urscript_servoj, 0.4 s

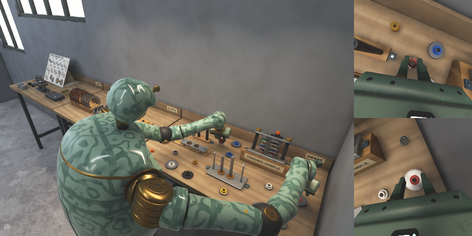R joints 80 34 -67 57 86 -73 -151, 722 -298 916, 49 10 -86, 21 -98 0, 40. L joints 63 4 -31 64 41 -114 -89, 686 183 904, 43 25 -87, 51 -86 0, 21. Torso joints 297. Base. Camera -52 -618 1648, 42 76 -49, 87 -49 -2
servoj([1.3969, 0.5892, -1.1633, 1.0023, 1.4942, -1.2743, -2.6282]) # right
rq_move(162) # right
servoj([1.0946, 0.0679, -0.5476, 1.1143, 0.7216, -1.9830, -1.5553]) # left
rq_move(205) # left
set_torso([0.297])
set_base([0.000, 0.000, 0.0000])

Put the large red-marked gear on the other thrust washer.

servoj([1.3965, 0.5907, -1.1633, 1.0048, 1.4939, -1.2743, -2.6271]) # right
servoj([1.0732, 0.0456, -0.5286, 1.1884, 0.7400, -2.0789, -1.5151]) # left
rq_move(254) # left
